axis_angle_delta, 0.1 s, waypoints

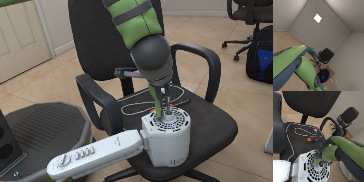R 33 -756 596, 0 -8 -100, 96 28 -2, 32, tips 23 30 147, 23 59 144, 6 95 143. L 532 -87 1014, 38 -88 -27, -92 -36 -12, 118, tips 15 27 141, 23 -110 144, 6 -110 144. Camera -432 -980 987, 72 47 -52, 50 -86 -10

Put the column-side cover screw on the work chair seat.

right position: -0.1 0.0 0.0; gripper: 3.5; thumb: -0.1 -0.3 0.0; index: 0.0 0.0 0.0; middle: 0.0 0.0 0.0
left position: 0.0 0.0 -0.1; rotation: -0.72 -0.64 0.25 0.1
